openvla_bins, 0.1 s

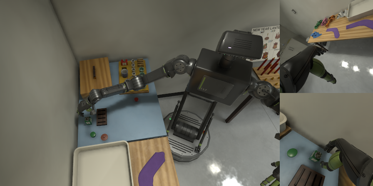R -368 145 1241, 1 54 84, -99 11 -6, 41, tips 15 19 124, 24 75 126, 6 75 125, -10 41 66, -22 39 59. L 590 374 821, 1 54 84, 65 -64 40, 96, tips 15 12 123, 21 -106 124, 4 -106 125, -13 -107 122, -28 -104 102. Base. Camera 1236, 0 -54 -84

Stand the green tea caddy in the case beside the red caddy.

127 132 131 128 128 128 110 128 128 128 128 128 128 128 128 128 128 128 128 128 128 128 128 128 128 128 128 128 255 128 128 128 128 128 128 128 128 128 128 128 128 128 128 128 128 128 128
